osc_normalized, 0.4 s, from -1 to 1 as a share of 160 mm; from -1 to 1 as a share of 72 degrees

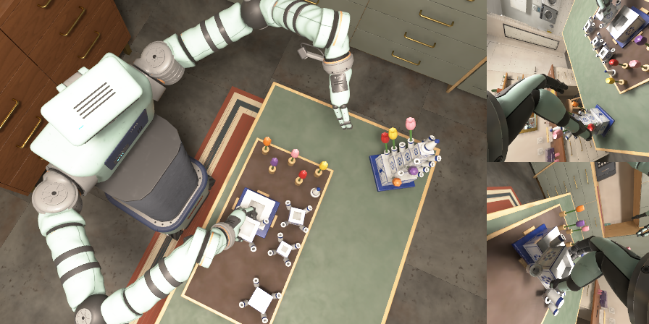R 540 -34 132, 41 4 -91, -11 99 0, 53, tips 13 6 105, 18 72 105, 3 72 105. L 605 322 314, 38 22 -90, -50 86 0, 81, tips 13 10 103, 18 -89 104, 3 -90 105. Base. Camera 590 -129 1102, -15 25 -96, 86 52 0

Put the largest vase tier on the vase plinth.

[-0.039, 0.343, 0.032, 0.005, -0.001, 0.006, 0.06, 0.000, 0.000, 0.000, 0.000, 0.000, 0.000, 0.000, 0.000, 0.000, -0.001, 0.005, 0.000, 0.000, 0.000, 0.000, -1.00, 0.000, 0.000, 0.000, 0.000, 0.000, 0.000, 0.000, 0.000, 0.000, 0.000, 0.000, 0.000]
